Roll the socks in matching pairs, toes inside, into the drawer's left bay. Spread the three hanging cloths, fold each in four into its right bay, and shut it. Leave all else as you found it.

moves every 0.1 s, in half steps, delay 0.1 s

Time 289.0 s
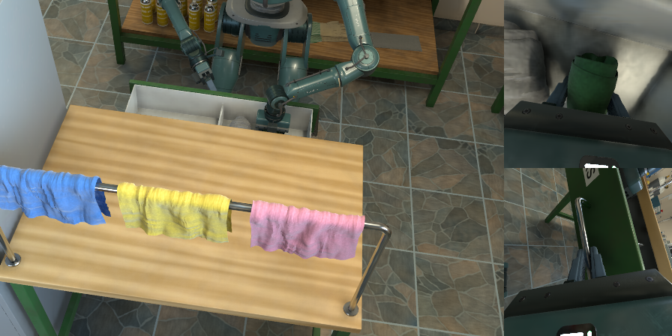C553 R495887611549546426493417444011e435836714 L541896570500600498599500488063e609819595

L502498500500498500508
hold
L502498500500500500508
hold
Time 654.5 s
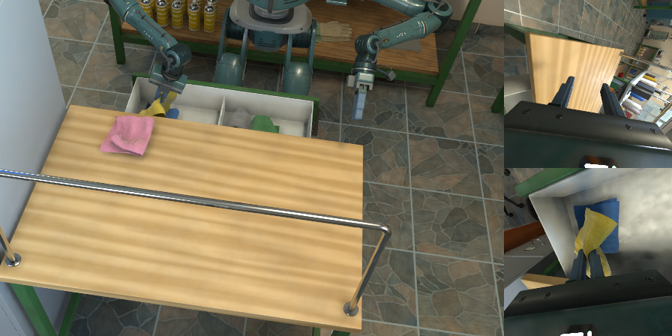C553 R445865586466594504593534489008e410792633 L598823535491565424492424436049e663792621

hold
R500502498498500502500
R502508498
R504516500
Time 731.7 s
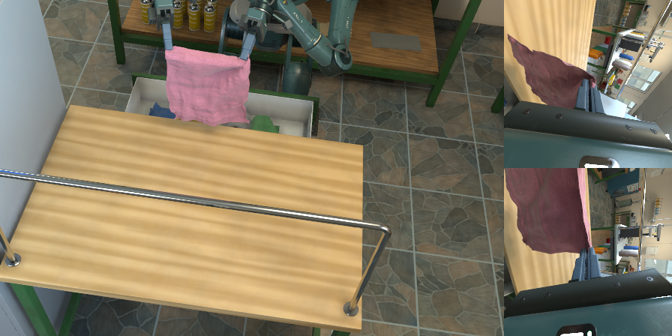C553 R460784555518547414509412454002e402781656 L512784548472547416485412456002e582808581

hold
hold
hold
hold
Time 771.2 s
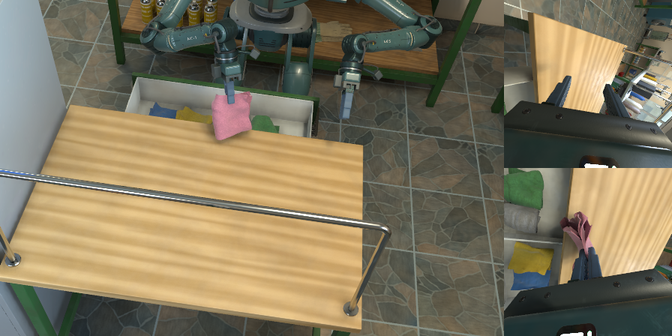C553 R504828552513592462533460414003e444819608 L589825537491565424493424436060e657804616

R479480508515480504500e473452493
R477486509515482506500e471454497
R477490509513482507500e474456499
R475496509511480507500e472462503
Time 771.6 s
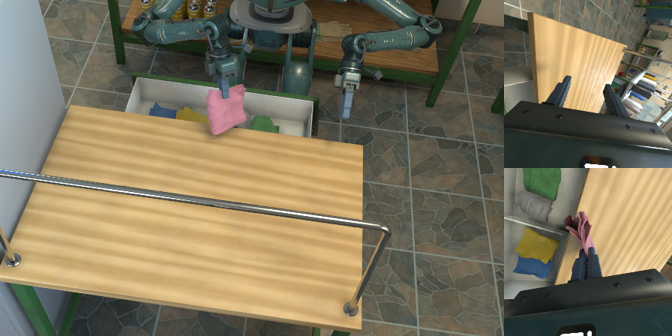C553 R499824554513595473546470416003e438808607 L589825537491565424493424436060e657804616

R473498509511478505500e471462507
R472500515509478505500e471468511
R472500519507478505500e472476515
R469500526505478507500e470480520
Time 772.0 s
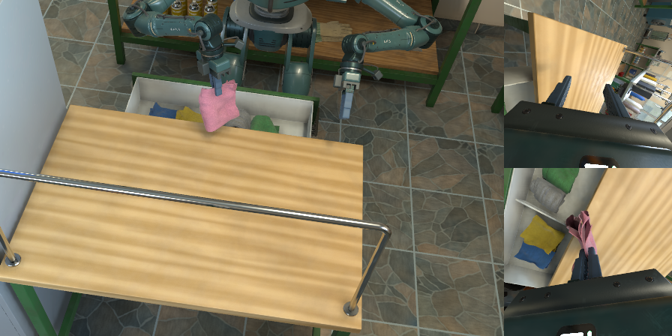C553 R493824556513597482559477423003e432801608 L589825537491565424493424436060e657804616

R467500530505478507500e468474522
R465500532507478507500e468480524
R465500532507478505500
R466502534507476505500
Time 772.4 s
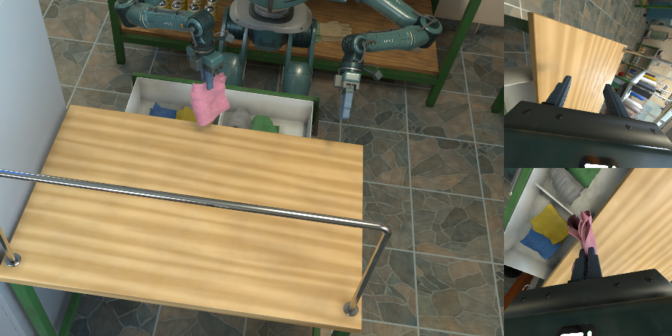C553 R486824562511599487572483432003e425796613 L589825537491565424493424436060e657804616

R464502536507476507500e471484527
R462500535507478507500e471474527
R463500532505478507500e469480532
R463502530505478506500
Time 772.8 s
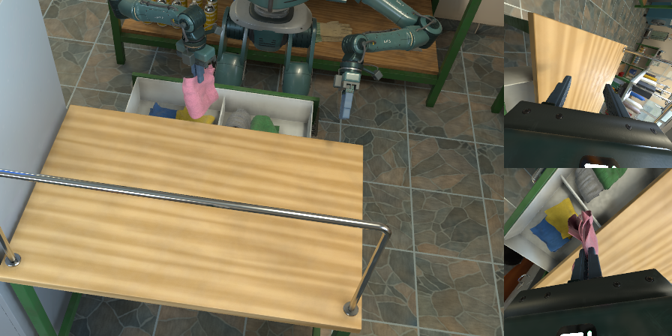C553 R478824570508599493582489445003e420793618 L589825537491565424493424436060e657804616

R463502528505480506500
R461506527505480506500
R461512527502482504500
R461518527502482504500
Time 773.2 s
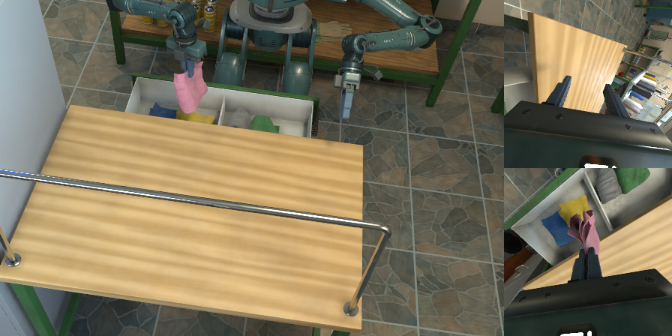C553 R470825576505600497590494457004e415792625 L589825537491565424493424436060e657804616

R459522525500482504500
R459526525500482504500
R459528525502482504500
R460530523503482506500
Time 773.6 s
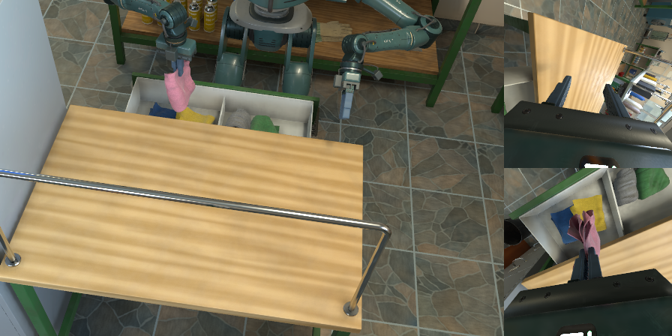C553 R462830581503600498595496469004e410792634 L589825537491565424493424436060e657804616

R462532516501482506500
R461534514500484504500
R463532512500486504500
R467532508500490504500
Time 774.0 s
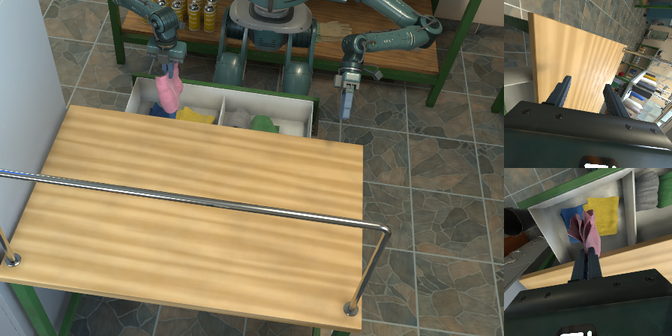C553 R454837585501600500598499481004e406792642 L589825537491565424493424436060e657804616

R468534506500492504500
R468538506500494504500
R468540504500496504500
R470542503500496504500
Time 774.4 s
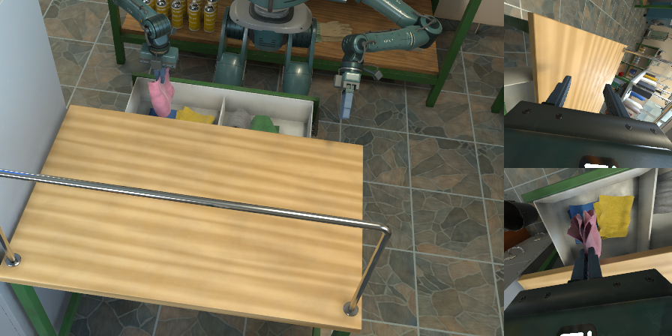C553 R447845586498600500599502486004e405793647 L589825537491565424493424436060e657804616

R474540503500496504500
R482530504500496504500
R488520501
hold
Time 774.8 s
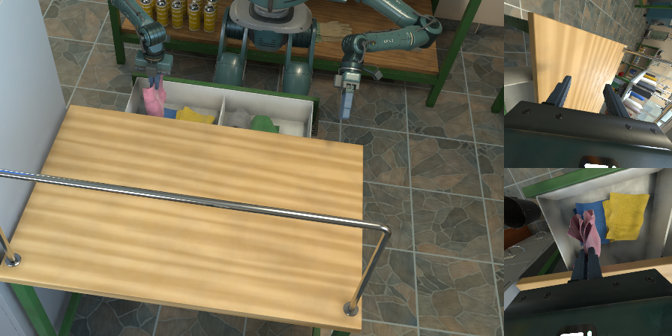C553 R442852587495600500599505489004e404794650 L589825537491565424493424436060e657804616

R498502500
hold
hold
R498504500500500504500
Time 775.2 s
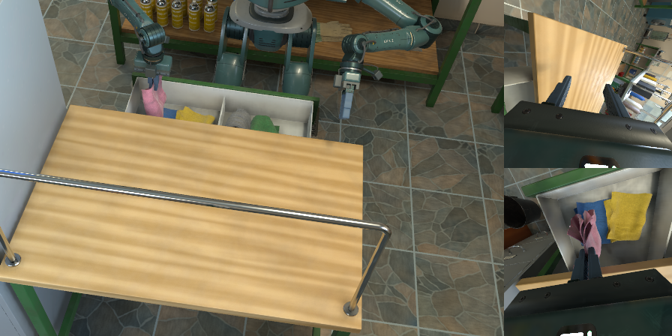C553 R442853587495600500599505489004e404794650 L589825537491565424493424436060e657804616

R498510498501500508500
R496518498501500512500
R494524499502500516500
R492526499502500520500
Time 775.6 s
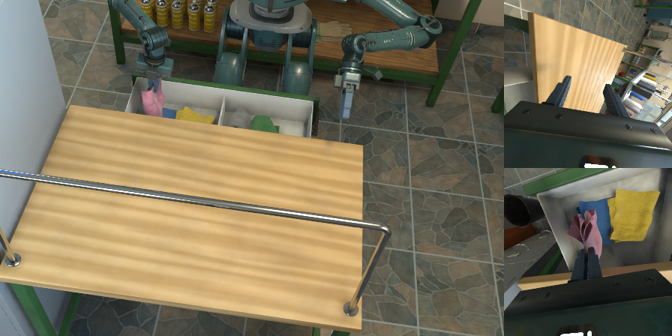C553 R441855587489599501599511488004e405795649 L589825537491565424493424436060e657804616

R492528499503500522500
R494528499503500522500
R496528498502500520500
R500528498502500516500
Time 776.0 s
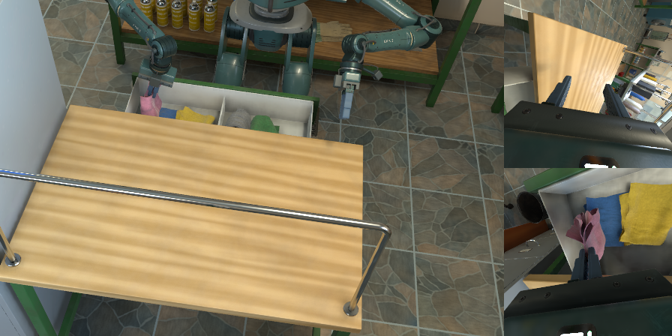C553 R439861586474597503596526488004e407799644 L589825537491565424493424436060e657804616

R504528496502500514500
R506526497503500512500
R510524497501500512500
R514524498501500510500
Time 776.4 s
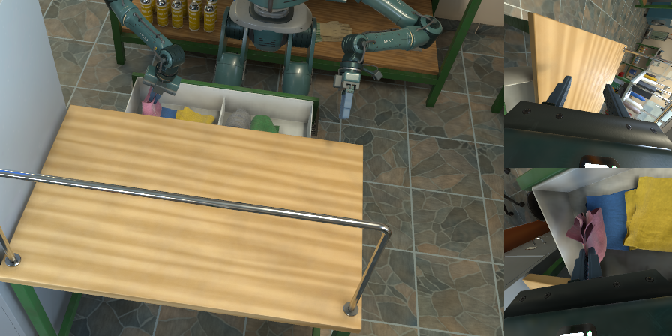C553 R440867586465594504593535489004e410803639 L589825537491565424493424436060e657804616

R516520498501500508500
R520518498501500506500
R522516497501500506500
R526516497501500506500
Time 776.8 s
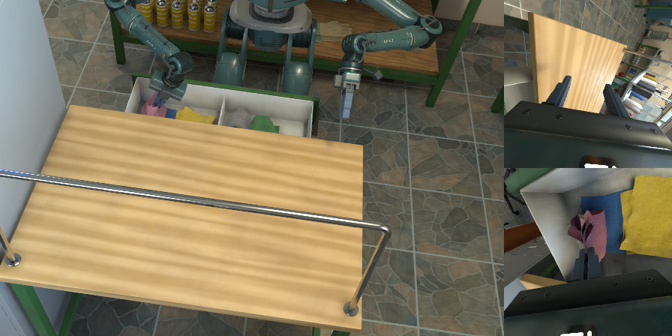C553 R444871585460592505591540489004e413807635 L589825537491565424493424436060e657804616

R524516497501500506500
R524518497
R522518497500500504500
R522518497
